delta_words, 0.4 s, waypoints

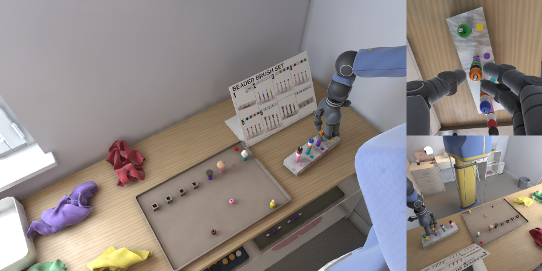R 426 1122 876, -2 100 4, 31 4 -95, 23, tips 0 -24 176, 15 22 178, -15 22 178. Base. Camera 1258, -5 79 61, 100 6 0

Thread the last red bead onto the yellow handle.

R left 21 up 35 ccw 5 close 4t500502500i500499500m500499500 B500500501
